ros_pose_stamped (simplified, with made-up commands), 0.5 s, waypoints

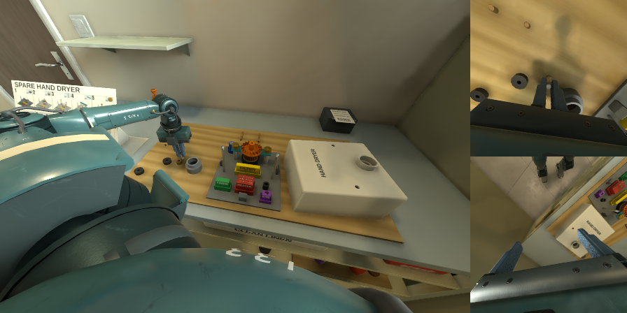R 391 -142 434, 0 0 -100, 0 100 0, 110. L 302 548 51, 0 0 -100, 65 -76 0, 10. Base. Head 42 43. Camera 91 55 485, 54 49 -68, 67 -74 0
right_pose: {position: {x: 0.3914, y: -0.1419, z: 0.4341}, orientation: {x: 0.000, y: 1.000, z: 0.001, w: 0.000}}
right_gripper: {position: 0.1100}
left_pose: {position: {x: 0.3020, y: 0.5481, z: 0.0507}, orientation: {x: -0.939, y: -0.344, z: -0.003, w: 0.002}}
left_gripper: {position: 0.0099}
base: {forward: 0.0000, left: 0.0000, turn_left: 0.000}
head: {pan: 0.731, tilt: 0.750}

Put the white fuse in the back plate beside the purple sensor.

right_pose: {position: {x: 0.3915, y: -0.1416, z: 0.4341}, orientation: {x: 0.000, y: 1.000, z: 0.001, w: 0.000}}
left_pose: {position: {x: 0.3051, y: 0.5347, z: 0.1691}, orientation: {x: -0.939, y: -0.344, z: -0.003, w: 0.001}}
left_gripper: {position: 0.0069}
base: {forward: 0.0000, left: -0.0002, turn_left: 0.000}
head: {pan: 0.730, tilt: 0.749}
